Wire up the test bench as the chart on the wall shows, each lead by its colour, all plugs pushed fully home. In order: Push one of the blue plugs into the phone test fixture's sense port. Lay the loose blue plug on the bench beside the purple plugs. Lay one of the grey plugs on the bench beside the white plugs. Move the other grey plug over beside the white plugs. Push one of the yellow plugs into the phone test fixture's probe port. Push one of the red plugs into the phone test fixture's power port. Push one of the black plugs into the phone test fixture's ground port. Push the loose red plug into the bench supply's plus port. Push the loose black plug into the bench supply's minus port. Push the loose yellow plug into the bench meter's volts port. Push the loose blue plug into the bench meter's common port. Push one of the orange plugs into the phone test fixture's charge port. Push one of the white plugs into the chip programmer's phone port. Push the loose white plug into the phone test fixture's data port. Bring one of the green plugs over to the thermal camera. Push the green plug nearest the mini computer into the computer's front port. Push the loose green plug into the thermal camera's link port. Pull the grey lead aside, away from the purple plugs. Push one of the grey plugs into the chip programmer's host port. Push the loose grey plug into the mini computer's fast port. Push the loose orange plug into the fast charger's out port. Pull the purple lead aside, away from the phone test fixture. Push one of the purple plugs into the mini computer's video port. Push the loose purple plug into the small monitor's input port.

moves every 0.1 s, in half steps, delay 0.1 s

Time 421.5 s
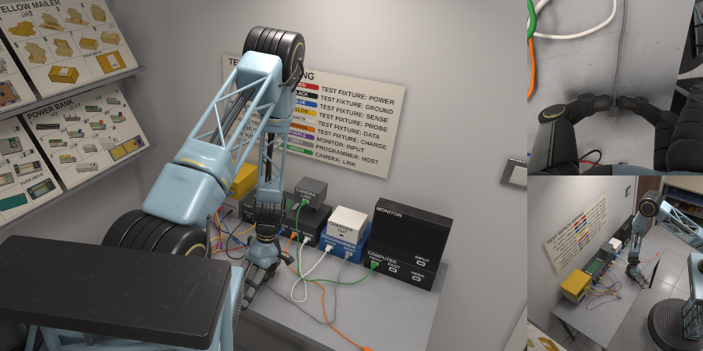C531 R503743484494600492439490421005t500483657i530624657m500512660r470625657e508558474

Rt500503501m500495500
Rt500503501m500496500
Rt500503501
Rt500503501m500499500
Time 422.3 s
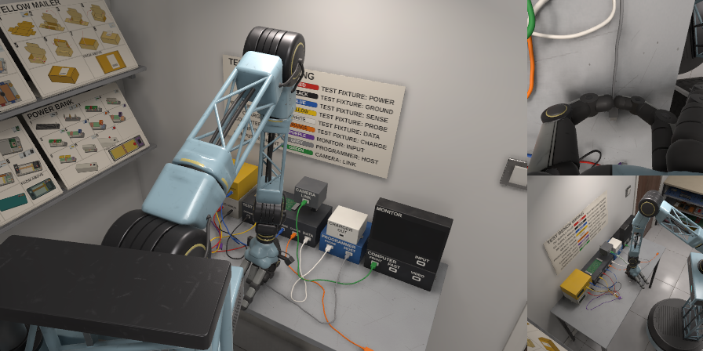C531 R502742484494599492439490421000t500485657i530622659m500507660r470622659e508558474

R500476498i500494505r500492506
R500468498t500503499i500493505m500494497r500492506
R500466500t500504498i500492506r500492505
R500468500i500493505m500493496r500492505e496472484
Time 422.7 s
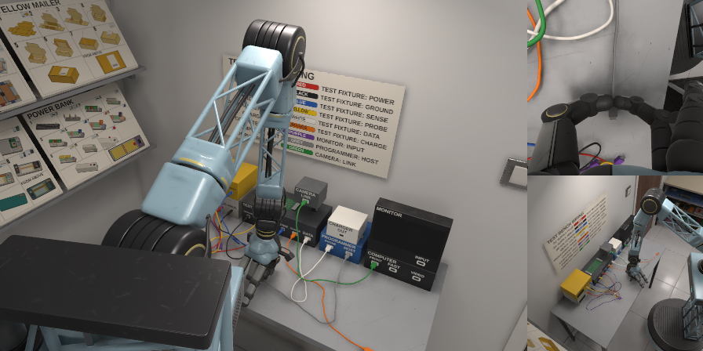C531 R502736484494599492439490421000t500485658i530613667m500506660r470611667e508553471

R500474500t500505498i500492505m500492496r500492505e496478488
R500480500i500493505r500492505e496484490
Ri500493504r500492505e500492494
Ri500494503r500492505
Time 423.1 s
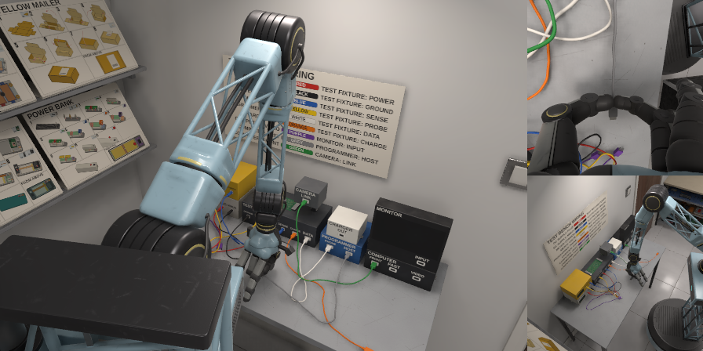C531 R502733483494599492439490421000t500486658i530604672m500506661r470602673e507549469

Rt500505497i500498501r500493503
Ri500496502m500491495
Ri500495502r500497501
Ri500496502r500498501
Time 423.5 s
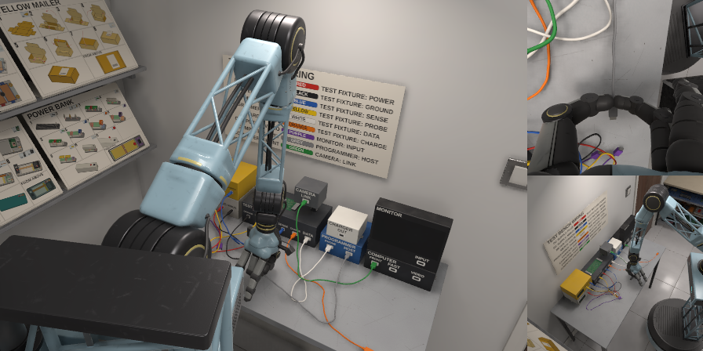C531 R502733483494599492439490421000t500486658i530600674m500506661r470596675e507549469

R500498500t500507497i500498501m500489494r500501500
Rt500510494i500501499m500485490r500503499
Ri500501499m500484489r500504498
Rt500511494i500502499m500483489
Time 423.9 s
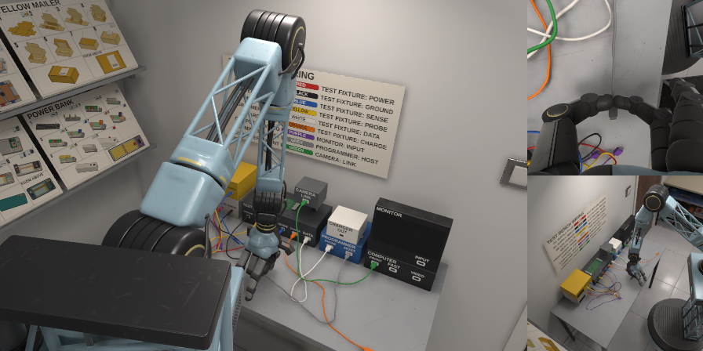C531 R502733484494599492439490421000t500486658i530599674m500506661r470599675e507549469

Rm500482488
Rt500512493
Ri500499500m500481487
Ri500508495r500507496
Ri500512493r500512493
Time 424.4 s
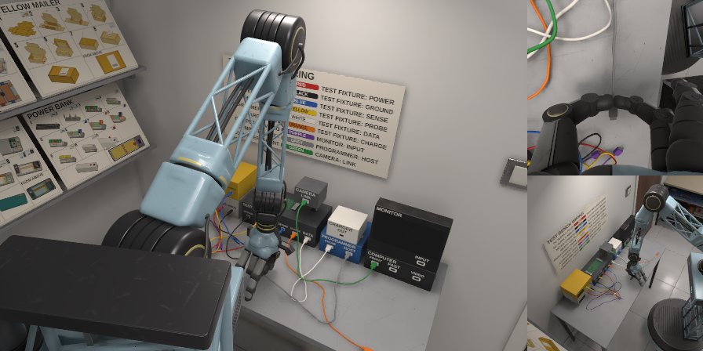C531 R502733484494599492439490421000t500486658i530600674m500506661r470600674e507549469

Ri500512493r500512493
Ri500512492r500512492
Ri500511491r500511492
Ri500511491r500511491
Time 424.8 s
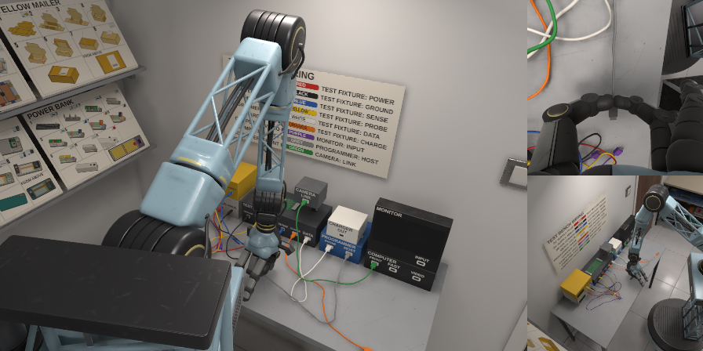C531 R502733484494599492439490421000t500486658i530614665m500506661r470614665e507549469

Ri500509493r500509492
Ri500504497r500507494
hold
hold
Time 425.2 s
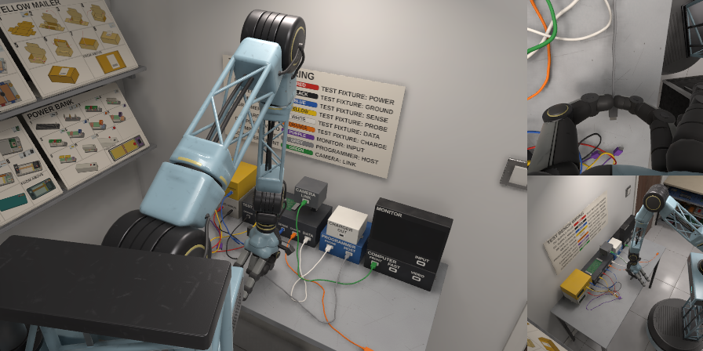C531 R502733484494599492439490421000t500486658i530624657m500506661r470625656e507549469

R517482478500512502500
R537460455500526502500
R562442434502540502500
R578438428502546502500e566442410
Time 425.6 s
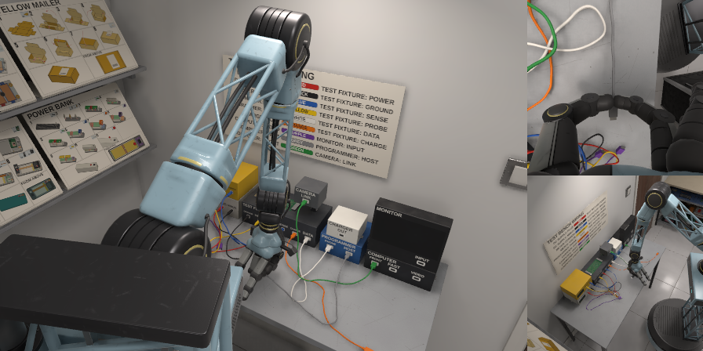C531 R507727478492599493431489429000t500486658i530623658m500506661r470626655e514543460

R592450434502550502500e573452406
R602462445502548502500e576468408
R611474451502548502500e578482410
R621478457502548502500e574488410
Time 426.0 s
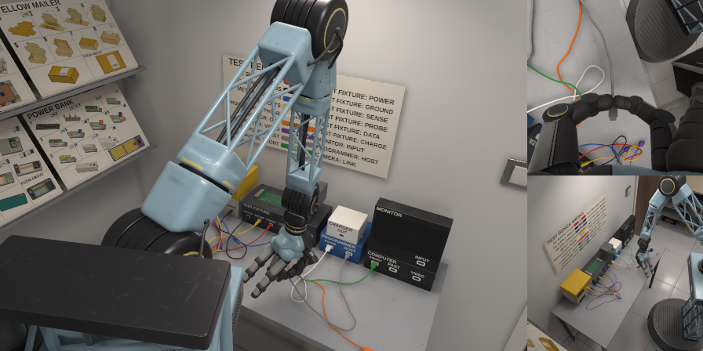C531 R529717465490599498409490460000t500486658i530624658m500506661r470626655e529535441

R625482457502550502500e568496412
R631482459504552500500e562498416
R633486470504552500500e556504427
R634494488506552500500e551516445
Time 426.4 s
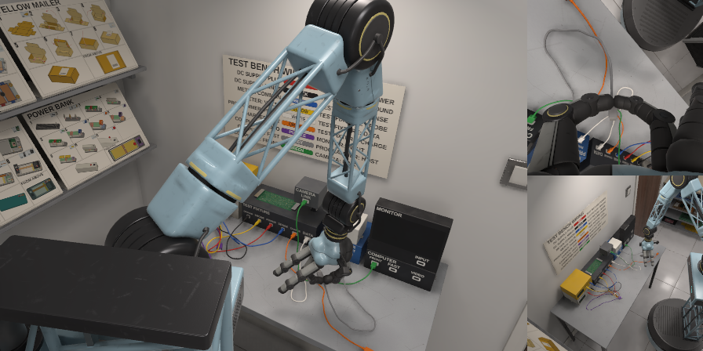C531 R556713457489599504401489496000t500486658i530624658m500506661r470626655e543534424

R630510515506548498500e547534469
R625522543506544498500e544548493
R616532559506540498500e540560513
R612536567508538496500e535564525
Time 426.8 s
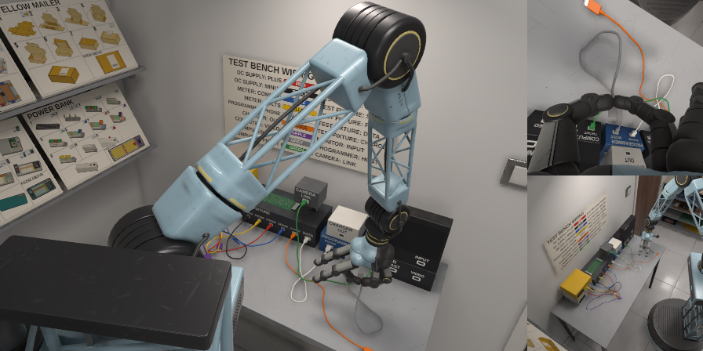C531 R579716463491599511404489524000t500486658i530624658m500506661r470626655e552544422

R596542563506532494500e531566529
R577550554506524494500e529566529
R551556541504514496500
R529558529
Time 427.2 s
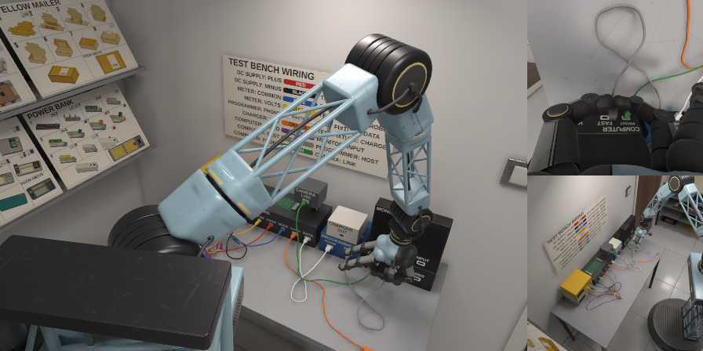C531 R598727475495599516411489544000t500486658i530624658m500506661r470626655e558557428

R513552520502502498500
R506544514
R502528510
R500514504
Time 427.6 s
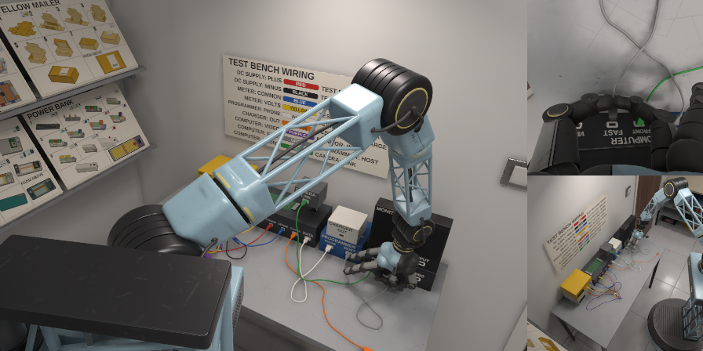C531 R601736478496599516412489545000t500486658i530624658m500506661r470626655e561566430

hold
hold
hold
hold
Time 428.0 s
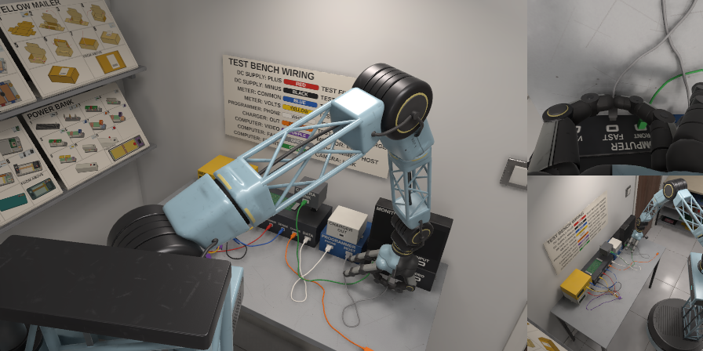C531 R601737479496599517411489545000t500486658i530624658m500506661r470626655e561567430

hold
R504498510
R509498520
R513498526
R513498524
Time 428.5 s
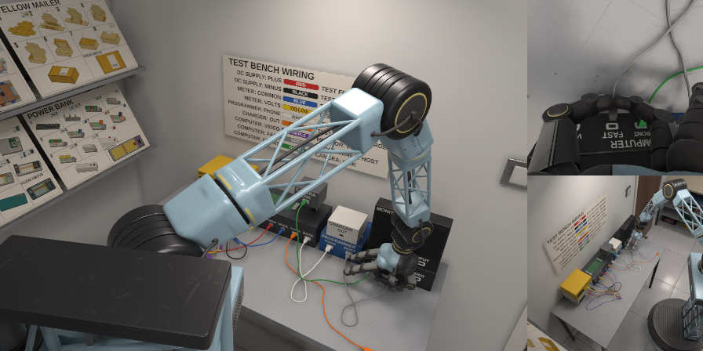C531 R602736482496599517411489545000t500486658i530624658m500506661r470626655e561568432

R508500516
R506504510
R502506506
R502504506
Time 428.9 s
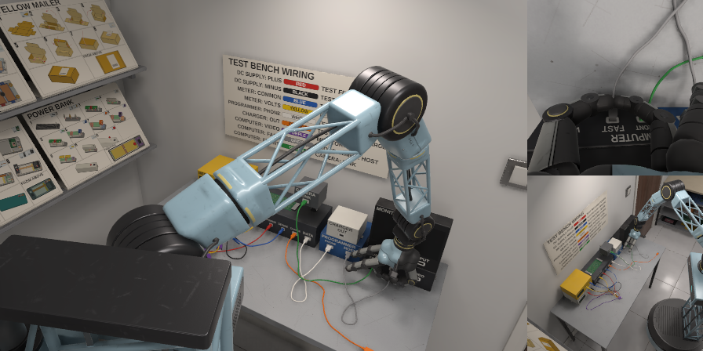C531 R603737485496599516411489545000t500486658i530624658m500506661r470626655e561569434

R502500506
R502496506
R502494504500498498500
R500492504502496498500
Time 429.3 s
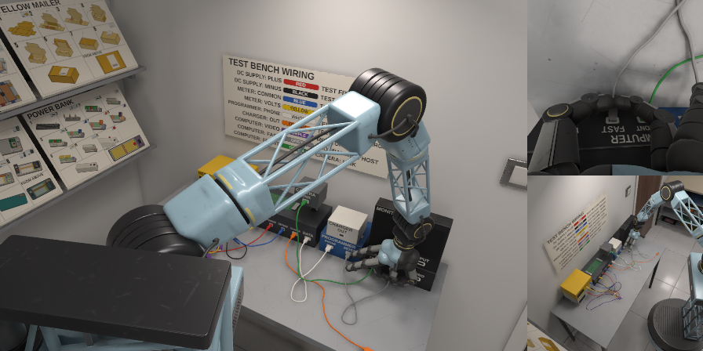C531 R604737485496599516411489545000t500486658i530624658m500506661r470626655e560570434

R498490504504496496500
R500488504504496496500i500503498
R500488506504496496500
R502490508504494498500t500509495
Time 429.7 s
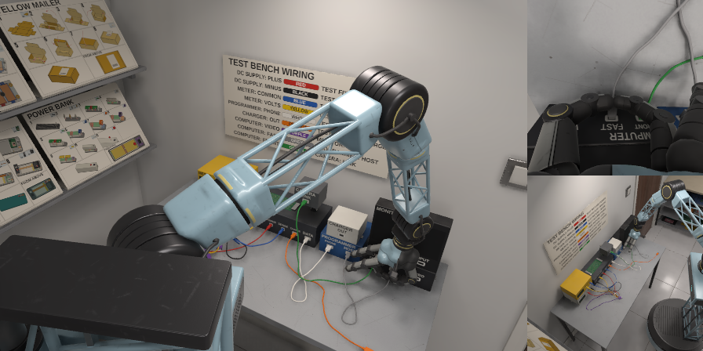C531 R603736485498598518410490542000t500486659i530625657m500506661r470626655e561568432

R502492508504496498500
Rt500509494
hold
hold
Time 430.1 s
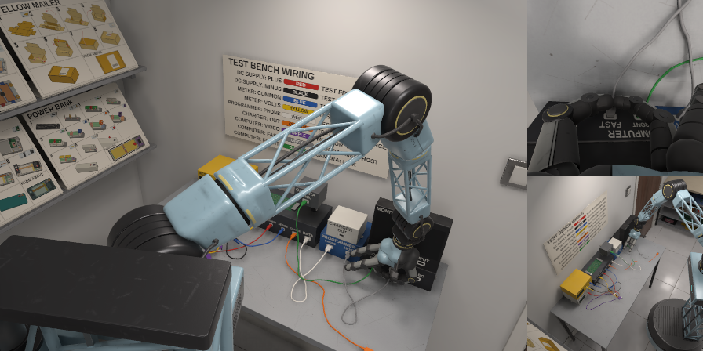C531 R603736485498598519409490541000t500485659i530626655m500505661r470626655e561568431

hold
hold
R506494510
R508492514
R508492516
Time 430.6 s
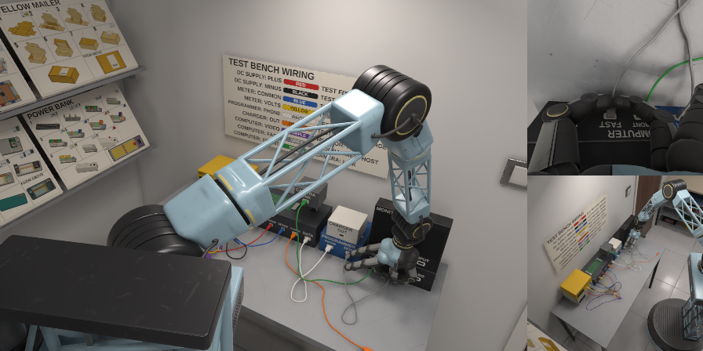C531 R603735486498598519409490541000t500485659i530626655m500505661r470626655e561568431

R508492516
R508492516
R508494514
R508492514
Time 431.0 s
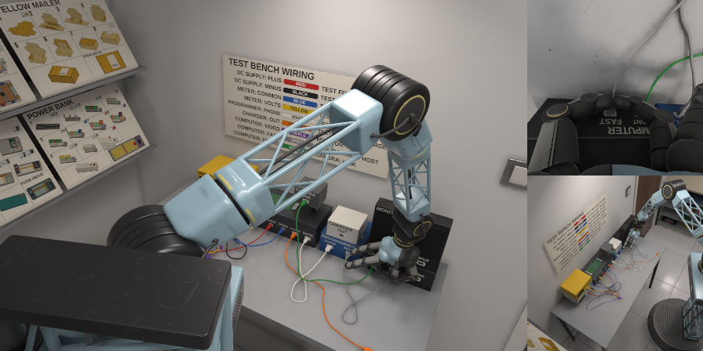C531 R604735487498598519409490541000t500485659i530626655m500505661r470626655e561568432

R508492514
hold
hold
R504496506
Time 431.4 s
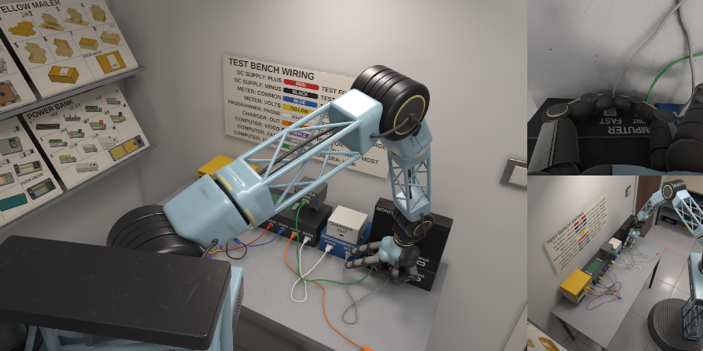C531 R604735487498598519409490541000t500485659i530626655m500505661r470626655e561568432

R500500500
R498502498
hold
hold
